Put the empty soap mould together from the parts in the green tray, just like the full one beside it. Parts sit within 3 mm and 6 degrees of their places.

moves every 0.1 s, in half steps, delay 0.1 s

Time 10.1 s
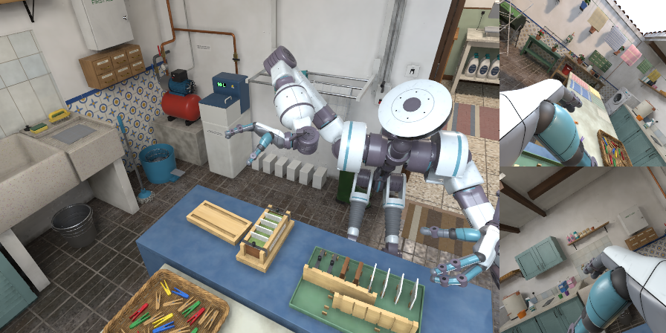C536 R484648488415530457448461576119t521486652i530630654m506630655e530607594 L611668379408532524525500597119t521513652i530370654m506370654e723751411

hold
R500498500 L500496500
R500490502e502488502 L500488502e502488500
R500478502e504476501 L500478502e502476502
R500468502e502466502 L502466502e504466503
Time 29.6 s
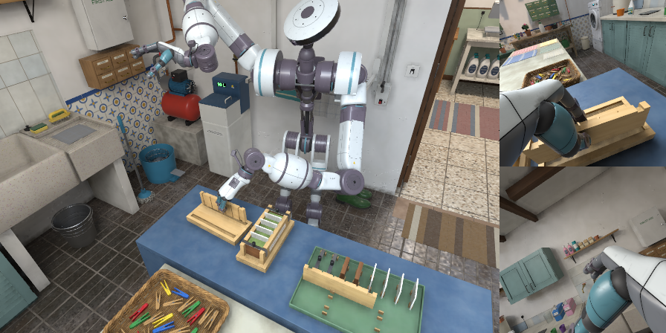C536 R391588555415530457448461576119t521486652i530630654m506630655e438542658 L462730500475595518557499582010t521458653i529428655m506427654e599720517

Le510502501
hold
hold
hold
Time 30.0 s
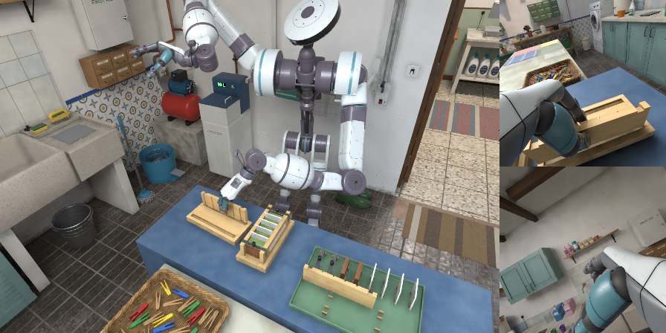C536 R392588555415530457448461576119t521486652i530630654m506630655e438542658 L463731501474595517556500583010t521458653i529428655m506427654e601720517

L498502500
L498504500
L500506502
L500504502
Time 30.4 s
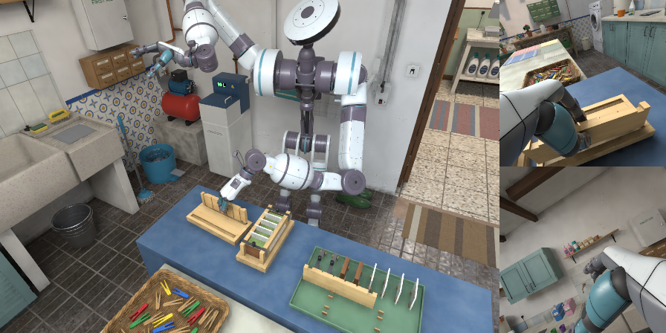C536 R391588555415530457448461576119t521486652i530630654m506630655e438542658 L463732501474595518556500583010t521458653i529428655m506427654e601720518

L500504500
L500506500
hold
hold
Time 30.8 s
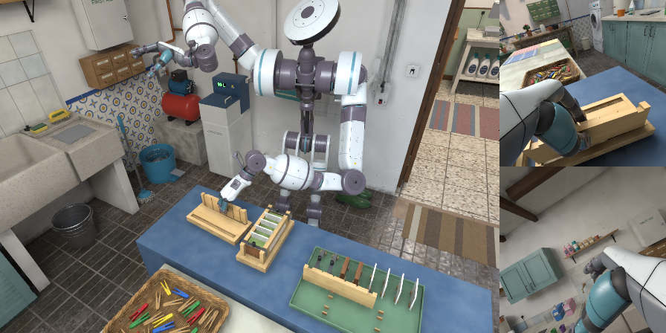C536 R391588555415530457448461576119t521486652i530630654m506630655e438542658 L463733501474595518556500583010t521458653i529428655m506427654e601721518

hold
hold
L498500500
L496502502500500502500
L498504502
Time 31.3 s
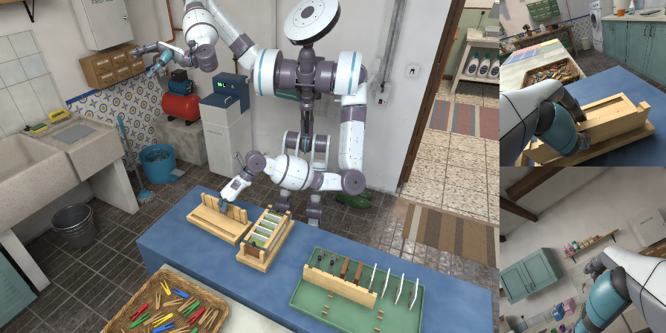C536 R391588555415530457448461576119t521486652i530630654m506630655e438542658 L463733502474595518556500583010t521458653i529428655m506427654e601721518

L502506500502500504500
L502506500502500504500
L502506500502500504500
L502506498
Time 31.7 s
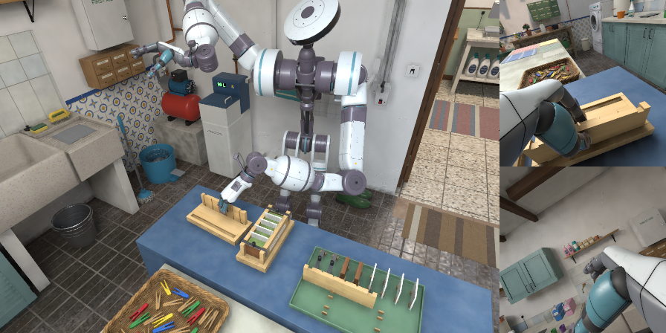C536 R391588555415530457448461576119t521486652i530630654m506630655e438542658 L463735502472594519556500583010t521458653i529428655m506427654e602722519

L502506498502500502500
L502506500
L502506500500500502500
hold
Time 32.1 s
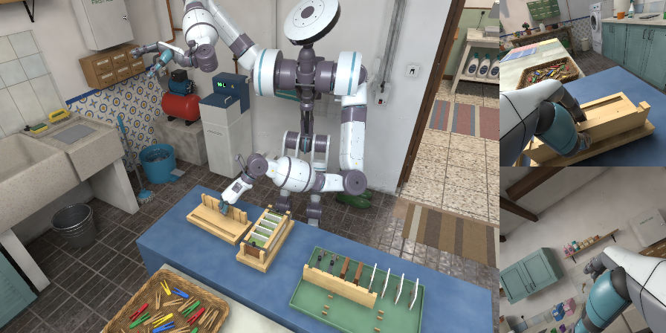C536 R391588555415530457448461576119t521486652i530630654m506630655e438542658 L463736501471594520556500583010t521458653i529428655m506427654e603723520

hold
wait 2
L500502500t502489496i500508497m500504498
Lt499500500i500501500m500501500
Lt500501500i500499500m500499500
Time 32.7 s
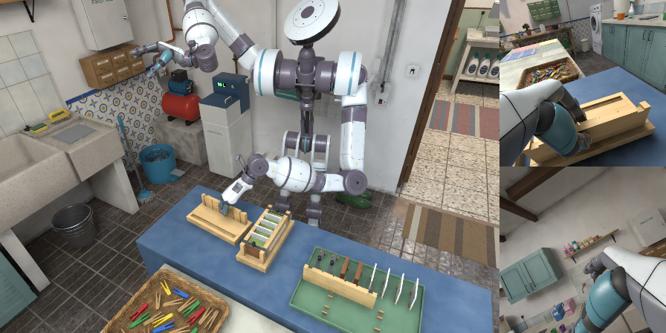C536 R391588555415530457448461576119t521486652i530630654m506630655e438542658 L463736501470593520556501583011t521459653i529428655m506427654e604723520

hold
Lt500500499i500499500m500499500
Li500499500m500499500
Lt500504500i500495500m500494500
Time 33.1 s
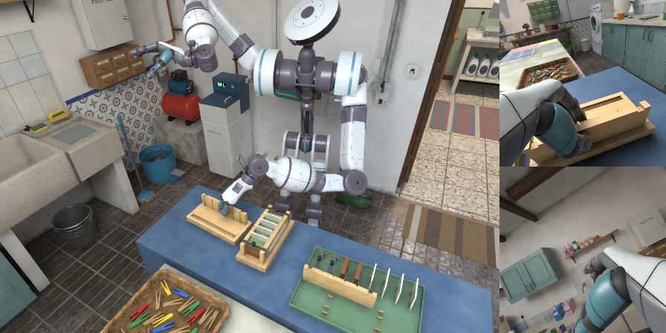C536 R391588555415530457448461576119t521486652i530630654m506630655e438542658 L463736501470593520556501583015t521460653i529426655m506425655e604723520

L500500500t500506500i500493499m500493499
Lt500505501m500495500
Lt500501500i500498500m500499500
L500490500
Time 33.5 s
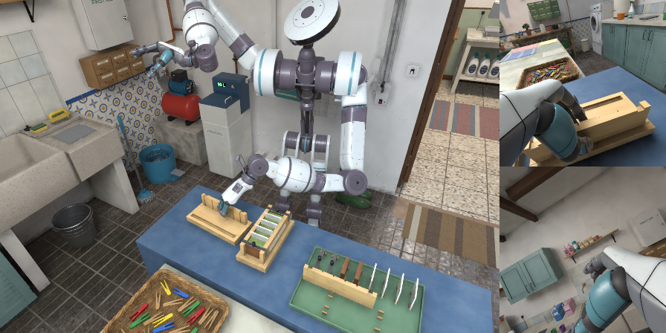C536 R391588555415530457448461576119t521486652i530630654m506630655e438542658 L463736501470593520556501583026t521466653i529419654m506419654e604723520

L500474500
L500450500e487482479
L500430500e482474472
L509418491
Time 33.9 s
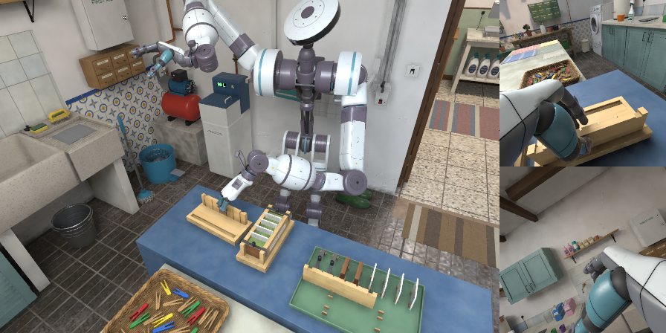C536 R391588555415530457448461576119t521486652i530630654m506630655e438542658 L463729502470593520556501583024t521465653i529420655m506420654e603722519

L521418477
L543440458
L563466440502498498500
L574490428
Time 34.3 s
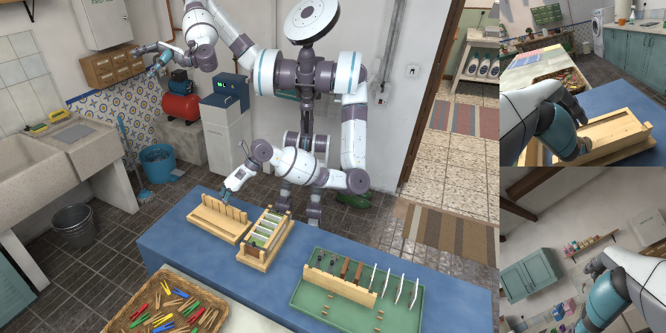C536 R391588555415530457448461576119t521486652i530630654m506630655e438542658 L469715496470593519556501583024t521465653i529420655m506420654e603716512

L577498424e576484481
L579500424500498500500e580482482
L579498424
L578500426500498500500
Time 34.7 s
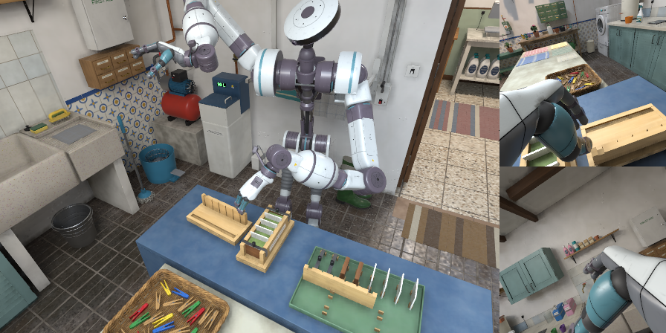C536 R391588555415530457448461576119t521486652i530630654m506630655e438542658 L486714480470594519555500584024t521465653i529420655m506420654e618713509

L577500424
L577500424502498500500
L579502424
L579502424500498500500
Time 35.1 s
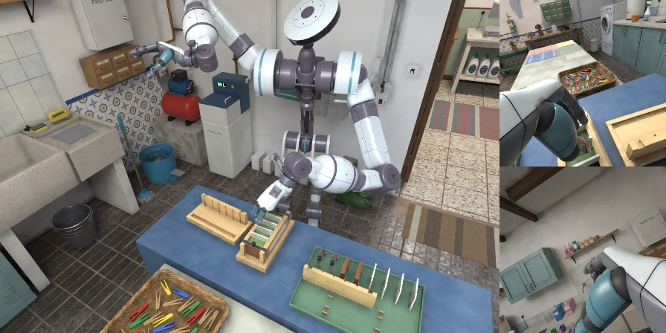C536 R391588555415530457448461576119t521486652i530630654m506630655e438542658 L502714464470593520554500584024t521465653i529420655m506420654e633710507

L577500424500498500500e562476496
L578500426500498500500e558472495
L578500426500496500500
L578502426
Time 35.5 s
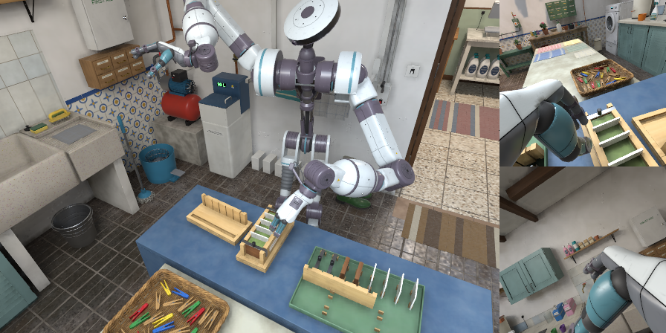C536 R391588555415530457448461576119t521486652i530630654m506630655e438542658 L519714449470593519553500585024t521465653i529420655m506420654e645705507

L577500424
L579498424500498500500
L579500424
L578500426500498498500
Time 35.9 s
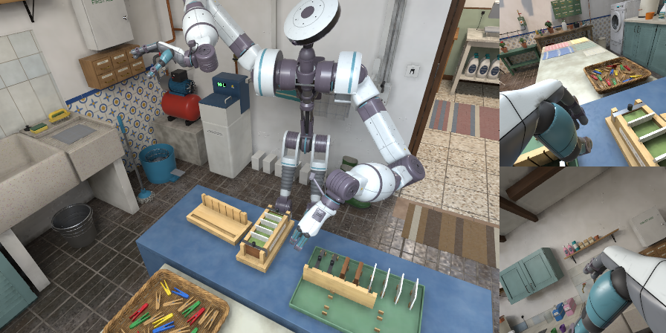C536 R391588555415530457448461576119t521486652i530630654m506630655e438542658 L535714433470593519552499586024t521465653i529420655m506420654e655700507

L578500426500498498500
L578500426500498500500
L577500424500496500500
L572510429
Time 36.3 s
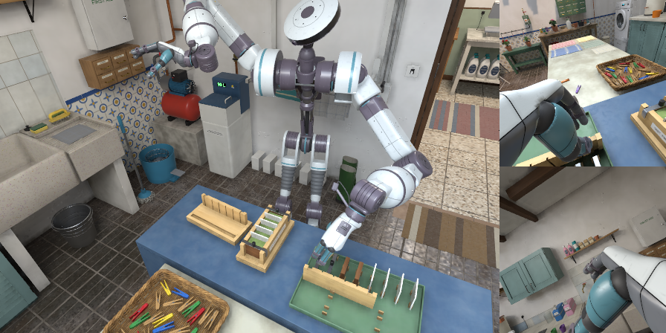C536 R391588555415530457448461576119t521486652i530630654m506630655e438542658 L552714418470593519551499586024t521465653i529420655m506420654e661695506

L563524438
L547544456
L527556475
L511560491e503514510
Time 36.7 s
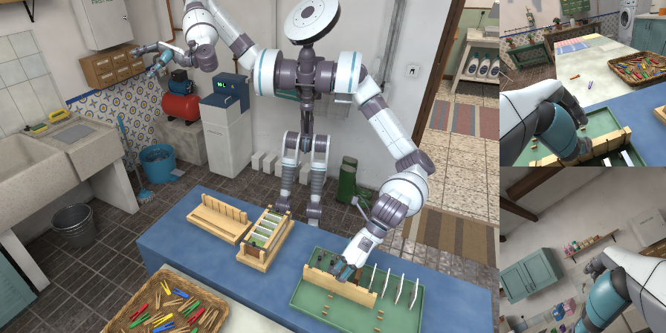C536 R392588555415530457448461576119t521486652i530630654m506630655e438542658 L564720406470593519550499587024t521465653i529420655m506420654e662693506

L502552498e501512510
L500534500
L500514500
L500504500500498500500
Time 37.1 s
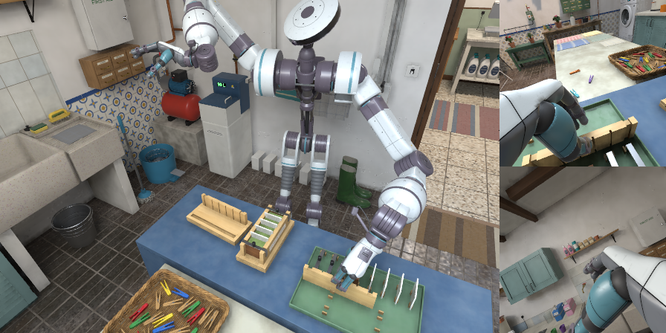C536 R391588555415530457448461576119t521486652i530630654m506630655e438542658 L564729406470593519550499587024t521465653i529420655m506420654e662696507

hold
hold
L500516502t500501500i500498500m500498500
L500532504
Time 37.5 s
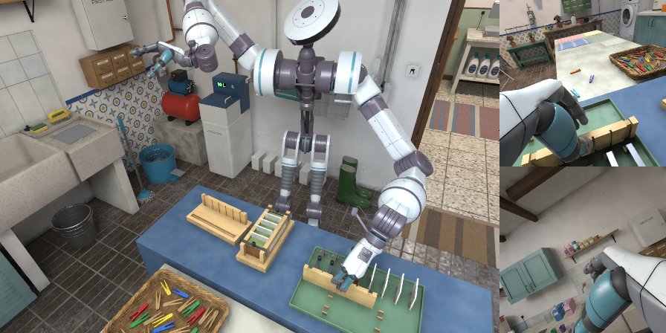C536 R391588555415530457448461576119t521486652i530630654m506630655e438542658 L564730406469593519549499587024t521465653i529420655m506420654e662696508

L500540504
L500534500
L500528500
L500524500
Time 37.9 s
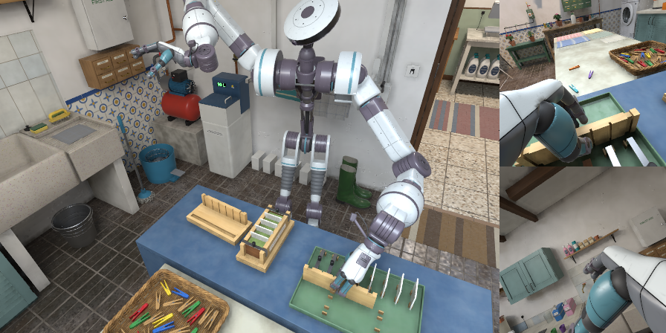C536 R391588555415530457448461576119t521486652i530630654m506630655e438542658 L564737406469593519549499587027t521465653i529418655m506418654e662699509

L500514500
L500506500
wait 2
Lt501497500i500504500m500503500
Lt501496500i500505500m500505500
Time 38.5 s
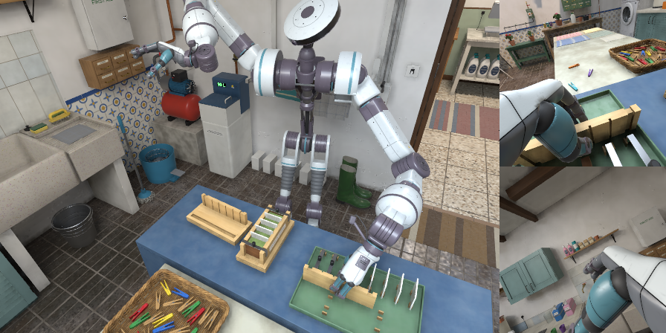C536 R391588555415530457448461576119t521486652i530630654m506630655e438542658 L564740406470593519549499587027t521465653i529418655m506418654e661700510

Li500505500
Lt500497500i500505500m500505500
Lt500497500i500505500m500505500
Li500505500m500505500
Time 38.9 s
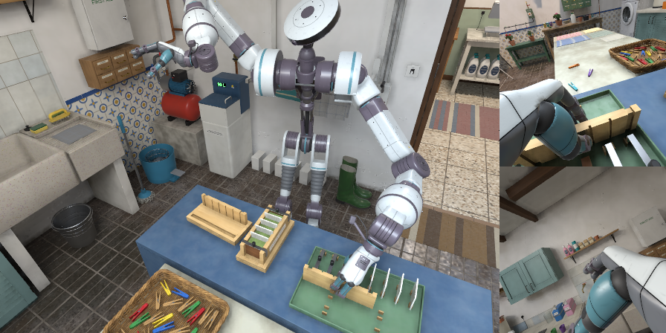C536 R391588555415530457448461576119t521486652i530630654m506630655e438542658 L564740406470593519549499587017t522461653i529424655m506424654e661700510

Lt500497500i500506500m500505500
Lt499500500i500501500m500501500
Lt501491498i500506498m500502499
Lt502482494i500510495m500504497
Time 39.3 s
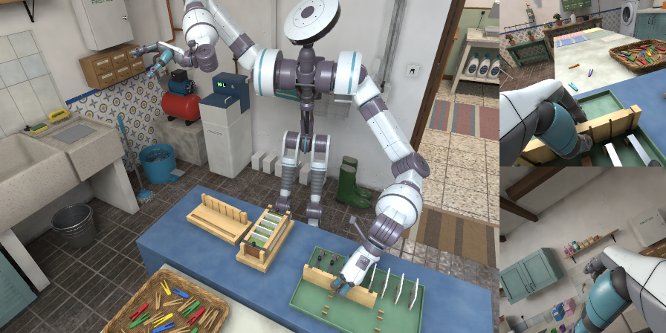C536 R391588555415530457448461576119t521486652i530630654m506630655e438542658 L564740406469593519549499587014t521461653i529428655m506427655e661700510

Lt503476492i500514494m500507496
Lt502478492
L500488500i500516495m501508497
L500472500
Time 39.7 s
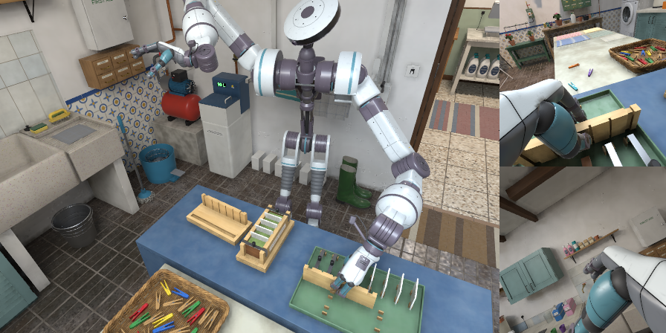C536 R391588555415530457448461576119t521486652i530630654m506630655e438542658 L564740406470593519549499587010t522458652i530428654m506427654e661700510

L500446500t502479493i499516494
L500422502
L493408505
L483406512
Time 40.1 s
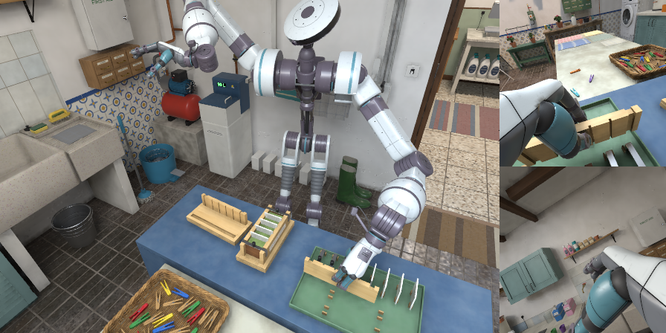C536 R391588555415530457448461576119t521486652i530630654m506630655e438542658 L564728406469593518549499587010t522459653i530429655m506427654e663697508

L466416522
L450424534500502498500
L431446547e482490484
L420466556
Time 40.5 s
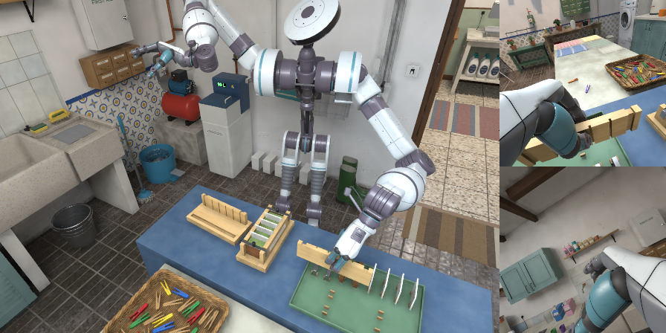C536 R392588555415530457448461576119t521486652i530630654m506630655e438542658 L556711412470594518549499587010t521459653i529429655m506427654e662692505

L413484561500502500500
L409492564500504500500
L407496564
L407500564500502500500
